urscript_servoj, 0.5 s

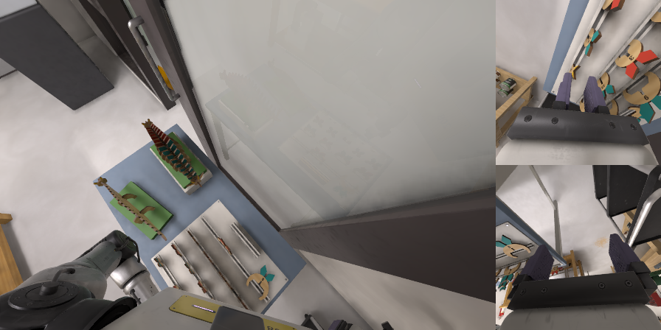R joints -66 21 19 133 -149 87 -139, -23 -370 184, -30 7 -95, -62 -77 14, 94. L joints 8 31 -125 121 0 -91 12, -120 140 121, -14 9 -99, 94 -29 -16, 24. Torso joints 683. Camera 215 13 920, 36 9 -93, 24 -97 0
servoj([-1.1580, 0.3581, 0.3238, 2.3190, -2.5930, 1.5239, -2.4339]) # right
rq_move(0) # right
servoj([0.1426, 0.5383, -2.1762, 2.1069, -0.0087, -1.5858, 0.2162]) # left
rq_move(190) # left
set_torso([0.683])

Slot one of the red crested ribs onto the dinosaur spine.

servoj([0.0267, 0.2152, -2.1976, 1.8237, 0.0879, -1.6261, 0.0702]) # left
